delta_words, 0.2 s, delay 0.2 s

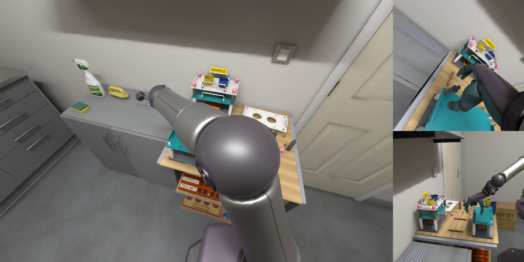R -88 488 521, 1 100 7, 28 -7 96, 72, tips 15 3 124, 24 91 125, 5 90 125, -10 41 63, -22 40 56. Base. Camera 1517, 0 75 66, 100 0 0

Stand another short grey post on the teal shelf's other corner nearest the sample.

R right 88 up 11 away 10 tipnear 1 open 1t500499500i500501500m500500500r500500503l501500503
